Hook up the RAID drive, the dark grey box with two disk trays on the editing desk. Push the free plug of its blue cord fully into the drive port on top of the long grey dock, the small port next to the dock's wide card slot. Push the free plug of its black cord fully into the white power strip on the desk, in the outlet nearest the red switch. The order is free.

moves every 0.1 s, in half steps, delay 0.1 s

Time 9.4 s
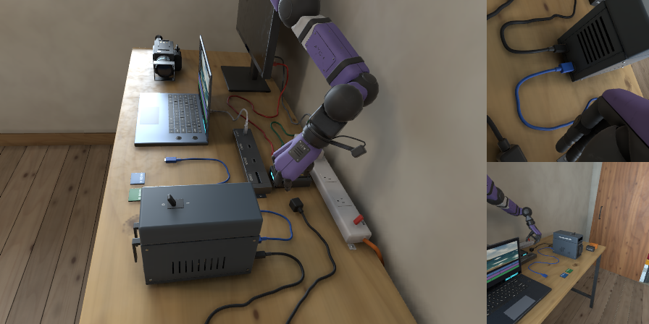C539 R544625393508594533423527442050t515491622i521557621m504556623r492526568l481529565e540541457

R500540500e500538500
R500548500e500546500
R500546500e500546500
R500538500e500542500
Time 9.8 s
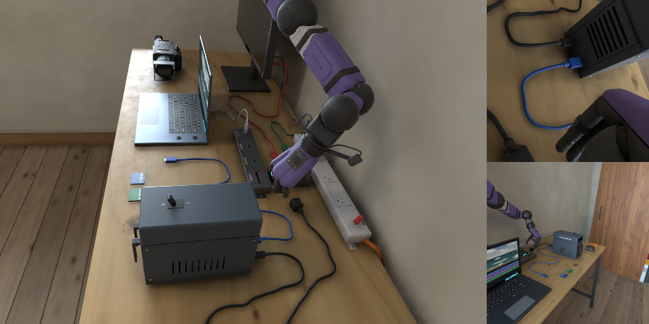C539 R544632393508594534423527442050t515491622i521557621m504556623r492526568l481529565e540548457

R500524500e500528500
hold
hold
hold
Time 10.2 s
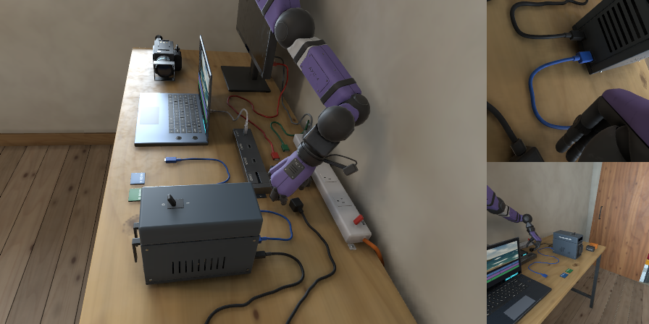C539 R544638393508594533423527442050t515491622i521557621m504556623r492526568l481529565e540554457

hold
R502502500
R513508491494502500500
R523514484488502503500
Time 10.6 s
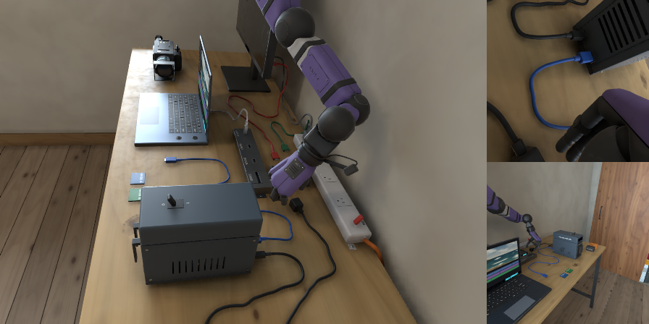C539 R544638393508594533423527442050t515491622i521557621m504556623r492526568l481529565e540554457

R523520486488500503500
R515520491494500500500
R506512496
hold
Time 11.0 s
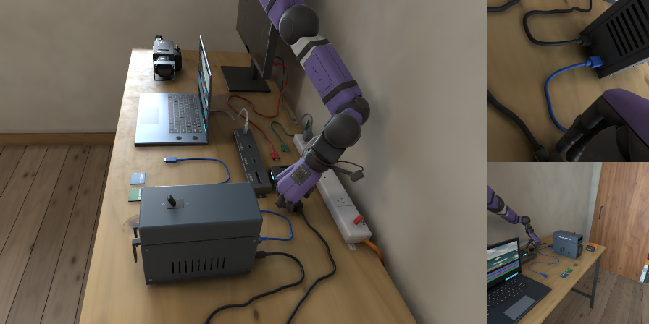C539 R548642390507596528422522442050t515491622i521557621m504556623r492526568l481529565e542552457

hold
R500502500
hold
hold
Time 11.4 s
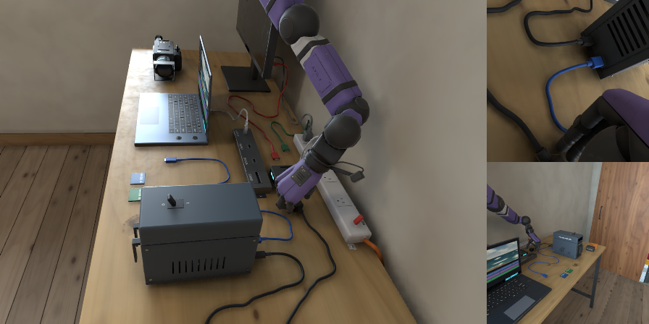C539 R548642390507596527422522442050t515491622i521557621m504556623r492526568l481529565e542551457

Rt500507500
Rt499516501
Rt499518502
Rt499517501
Rt501516499
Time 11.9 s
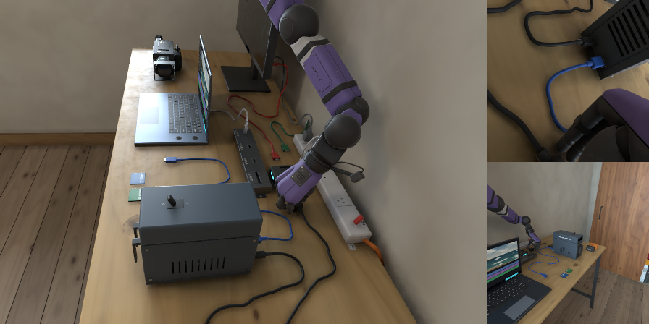C539 R548642390507596527422522441035t514507624i521557621m504556623r492526568l481529565e542551457

hold
hold
Rt501508498i500496499
Rt502510497i500492498
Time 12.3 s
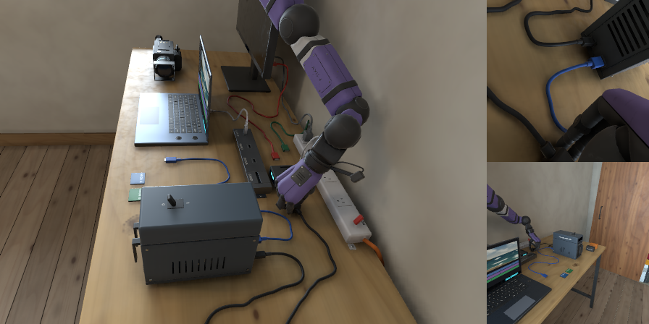C539 R548642390507596527422522441025t514517623i521558622m504556623r492526568l481529565e542551457

Rt503512496i500489497
Rt503513496i500488496
Ri500488496
Rt503517499i499488496m501492495
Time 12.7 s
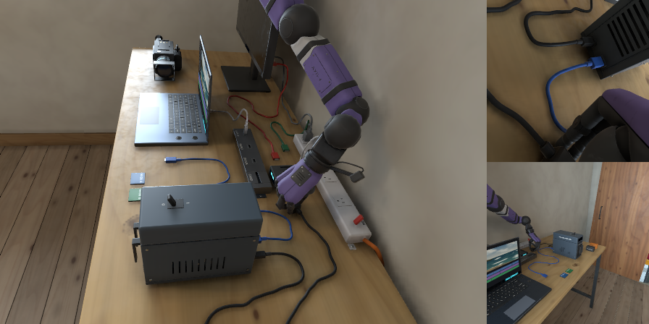C539 R548642390507596527422522442023t515519621i522557622m504556623r492526568l481529565e542551457

Rt503524498i498491497m501485491
Rt502524498i498492497m501483491
Rt501525496m501484490
Rt500525495
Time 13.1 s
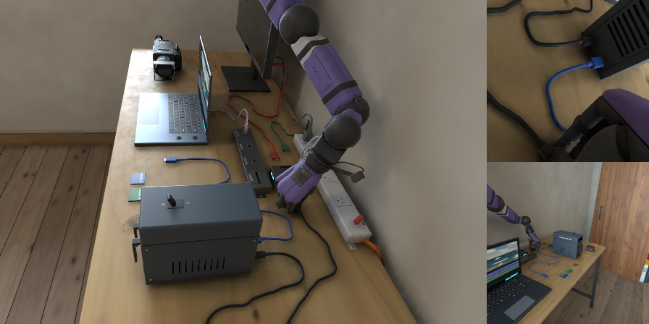C539 R549642390507596527422522441021t515519624i522557622m504553621r492526568l481529565e542551457

Rt498525494
Rt497525494i499494498
hold
hold
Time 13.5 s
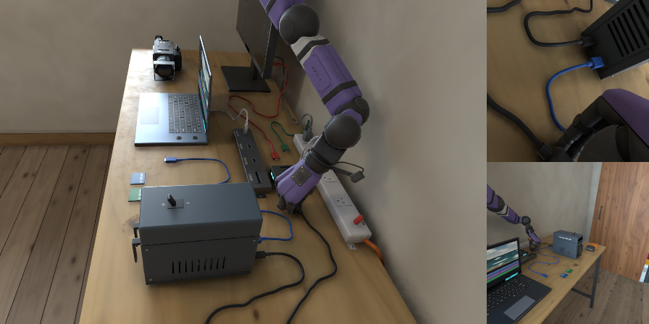C539 R548642390507596527422523442021t515518624i522556621m506553621r492526568l481529565e542551457

hold
Rt501490500i500502501m501505502
Rt502489500i500503501m501508503
Rt504489499i500504501m501510503
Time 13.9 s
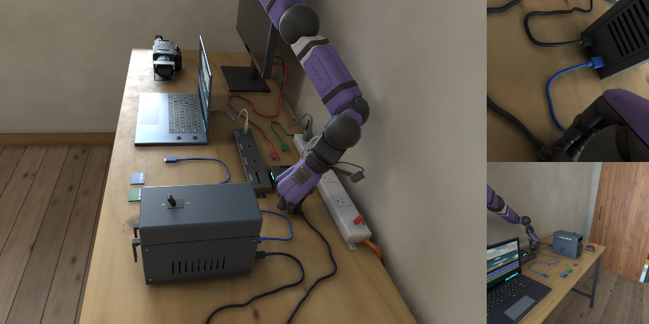C539 R548642390507596527422522442025t514516624i522557622m507555622r492526568l481529565e542551457

Rt502494499i500501500m500506502
Rt499502499i500499500m498498500
Rt498505499i500497499m497493498
Rt498506500i500498500m498492498
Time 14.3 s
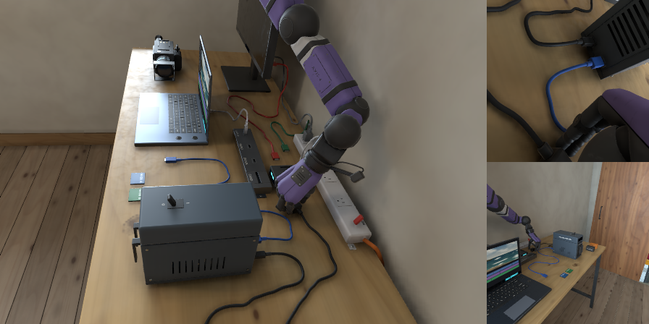C539 R548642390507596527422522441037t517509624i522559622m507562624r492526568l481529565e542551457

Rt499505499m499496499
Rt500504499m499500500
Rm500502500
Rt500504499
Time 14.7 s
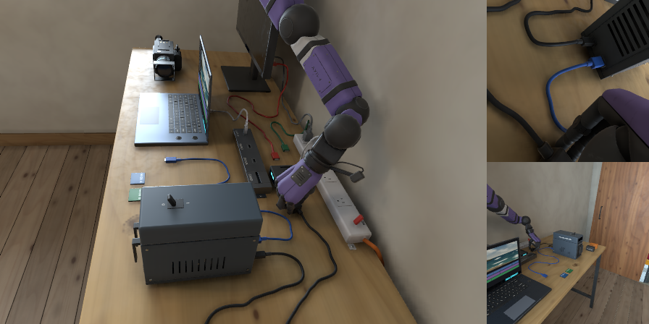C539 R548642390507596527422522441026t515515623i522557622m504555623r492526568l481529565e542551457

Rt500504499i499499499
Rt500505499i499498499
R502500496t500505500
R502498494i499496499
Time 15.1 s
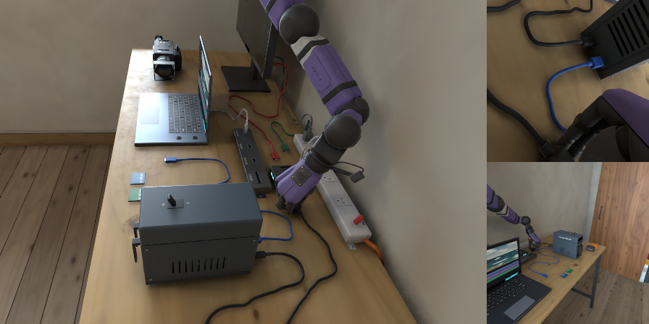C539 R548642390507596527422522441025t515517622i521558621m505556622r492526568l481529565e542551457

R502498494t500502501i499492498
Rt501501501i500492498
hold
hold
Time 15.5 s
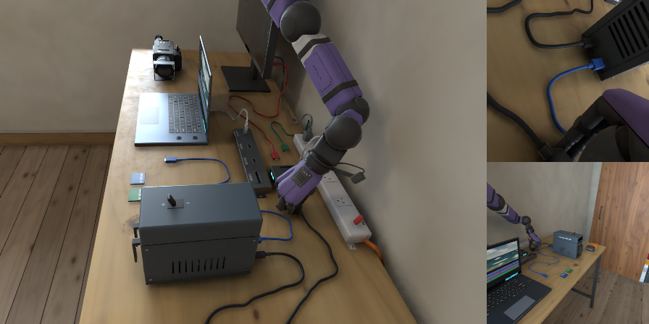C539 R549642389507596527422522442026t514515623i520555621m505557622r492526568l481529565e542550455

Rt501507499i501503501
Rt501511496i501505501
Rt502514495i501506501
Rt501513495
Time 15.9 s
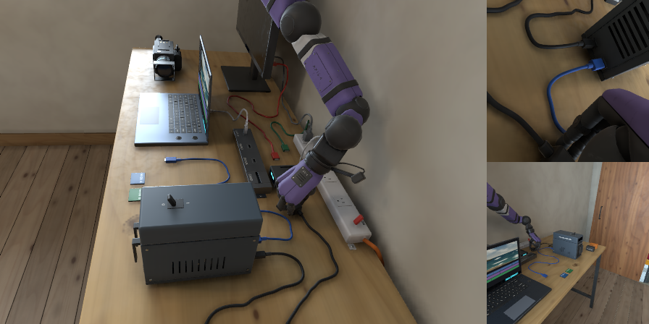C539 R549642389507596527422522442024t515519622i522559622m505557622r492526568l481529565e542550455

Ri500499500
Rt501508499i499494498m500496500
hold
hold
